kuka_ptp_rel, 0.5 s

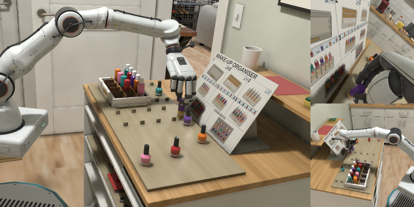R joints -23 42 58 -65 93 63, 769 163 92, 0 0 -100, 50 -86 0, 21, tips 21 43 177, 34 86 178, 9 86 178, -14 57 94, -31 56 84. Torso joints 361. Camera 702 -1221 668, -3 92 -40, 99 7 8

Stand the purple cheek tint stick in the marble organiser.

PTP_REL {A1 0.31, A2 0.26, A3 -3.61, A4 -0.44, A5 4.35, A6 -2.84}
GRIP(4.4)
SET_thumb({thumb_x 1.5, thumb_y 11.3, thumb_z -3.6})
SET_index({index_x -0.6, index_y -1.6, index_z -1.8})
SET_middle({middle_x 0.0, middle_y -2.7, middle_z -1.8})
SET_ring({ring_x -0.9, ring_y 0.5, ring_z -6.7})
SET_little({little_x 1.3, little_y 1.6, little_z -6.5})
